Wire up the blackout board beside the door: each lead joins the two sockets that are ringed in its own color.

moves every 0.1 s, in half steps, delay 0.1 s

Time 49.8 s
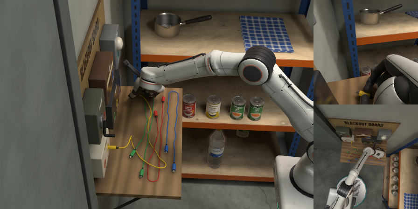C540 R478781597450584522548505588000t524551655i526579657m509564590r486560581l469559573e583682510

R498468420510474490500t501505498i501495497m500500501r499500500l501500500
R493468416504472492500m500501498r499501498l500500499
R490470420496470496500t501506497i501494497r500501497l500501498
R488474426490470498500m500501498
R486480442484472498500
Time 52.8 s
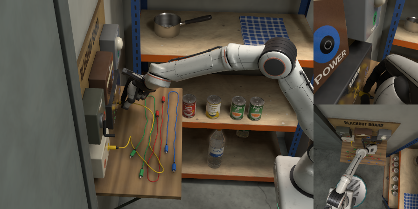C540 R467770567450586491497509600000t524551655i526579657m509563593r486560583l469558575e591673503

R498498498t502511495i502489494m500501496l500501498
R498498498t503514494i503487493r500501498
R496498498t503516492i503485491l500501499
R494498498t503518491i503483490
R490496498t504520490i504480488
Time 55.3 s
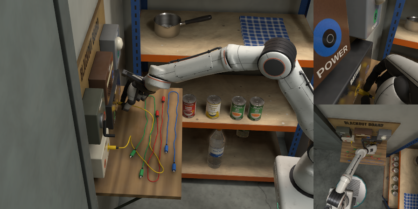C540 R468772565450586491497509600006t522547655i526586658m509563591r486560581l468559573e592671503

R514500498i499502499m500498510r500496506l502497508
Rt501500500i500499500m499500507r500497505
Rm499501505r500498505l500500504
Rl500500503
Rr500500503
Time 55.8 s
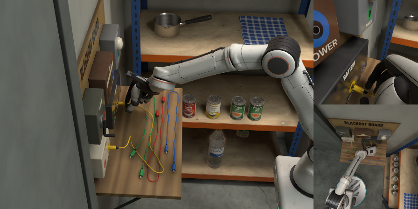C540 R470773565450586491497509600010t524545655i525590657m509561604r486556590l469556582e593671503

R502500500t500502500i500497500r500501503l501499502
R502502502t500504500i500495500
R504502504t500504500
R504500504t500503500i501495500
Rt500502500i501494500
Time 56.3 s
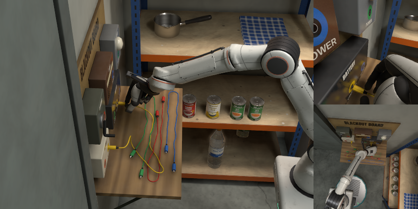C540 R471773566451586491497509600004t524549655i525586657m508562605r486557594l470556585e593671503

Rt500502500
Rt500503500i500494500m500500501
R498496500t500503500i500494500
R496496498t500504500i500494499
R496496498t500504500i501499499
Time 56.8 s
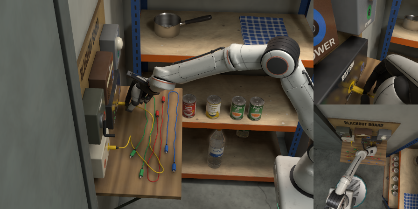C540 R470773566451586491497509600000t524552655i526579658m509561605r486557594l470556585e593671503

R494494498500500500500t500504500
R492494498t501502498i502495497m500501500l500500499
R490494498t502507496i502489495m500500496r500501497l500500497
R488492498t502512493i502484492r500500496l501500496
R486492498t502514493i502484492m500500495r500500496l501501496
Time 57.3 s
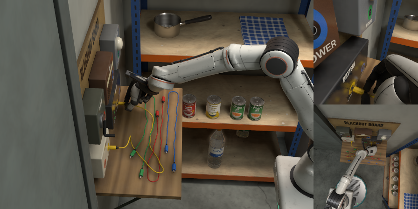C540 R470773566451587491498510600000t524554655i527578657m509562603r486557592l470556583e592672503

R486492496t503514493m500500495r500500496l501501496
R484492496r500500496l501501496
R482492495m500500496r500501496
R480492493m500500496r500501496l500501497
R480492493
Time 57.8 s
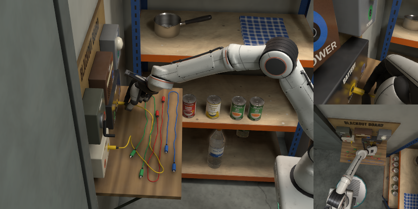C540 R469773567451587491498510600000t522554655i526577657m509562596r487557585l470557577e591672504

Rm500500496r499501496l500501497
Rm500500496l500501497
hold
R482492491m500502498r500502498l500501498
R490490488
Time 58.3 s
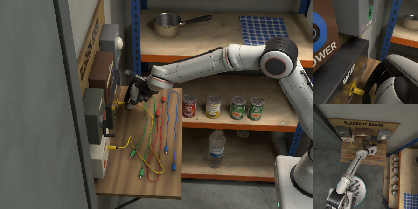C540 R469773567451586491498510600000t522554655i526578657m509562591r486558581l469559573e591672504

R498488486
R496488486i503484492m500500499r499502499
R492490488
R488490492
R484488492
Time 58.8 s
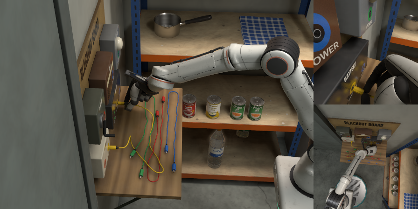C540 R470772565451587491499510600000t524554655i526578657m509564589r486561579l469559572e592671503

R482490489
R480492489
R478494491
R480496495
R482494497
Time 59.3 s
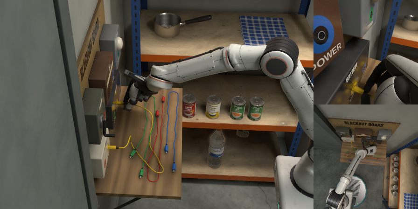C540 R469772566451587491499510600000t524555655i526578657m509564589r485561579l469559572e592672503

R482492497
R482492493
R480494489
hold
hold
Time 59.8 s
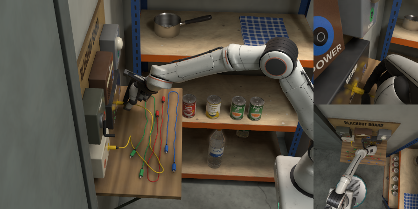C540 R469772566451587491499510600000t523554655i526578657m509564589r485561579l469559572e591672503

R490494490t503512493i503486492m500500501r500500501l500500501
R498494490t502503497i501496496m500501505r500499502l501499502
R500494490t501493501i499507499m500501510r500497507l501497507
R498492490t500489502i499511500m500498510r500497512l501497511
R498490494t500489501i499510500m500499507r500498510l501498509
R502490498i499507500r500499506l501499505
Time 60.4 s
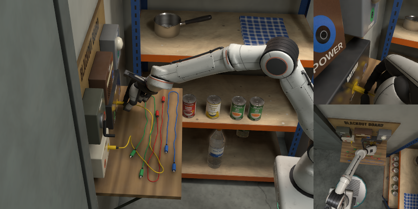C540 R468771564451586491497509600009t524545655i525589657m509562600r486557591l469556583e592671502

R508484500i500502500m500500503r500500503l501500502
R512476502500502500500i500499500m500500503
R520466503500510498500i500498500r500500501
R526460503500520496500t500501500m500500502
R530462503500528496500m500499502
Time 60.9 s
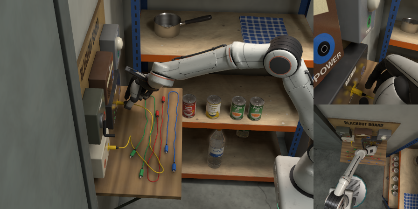C540 R472764565451587494505509599012t525543654i525590657m509562604r486557594l470556585e596669501

R534474505500534496500
R538486507500536496500
R542494509500536494500
R544504511500538494500
R546510511500538494500
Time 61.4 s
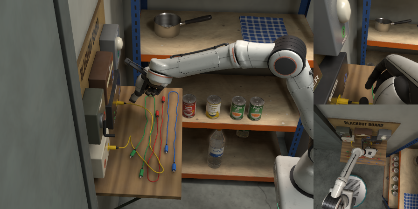C540 R482761568454588508534509593011t525544654i525590657m509562605r486557594l470556585e595668498

R548516509500538494500
R548522511500538494500
R550528514500538494500
R548528513498538494500
R546528513498538494500
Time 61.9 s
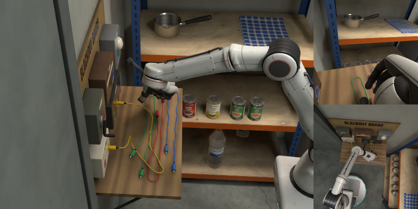C540 R495767572463590523565507575011t525544654i525590657m509562605r486557594l470556585e591672499

R542530513498536494500
R540530515498538494500
R538528515498538492500
R530524515498536492500
R524522515498536494500
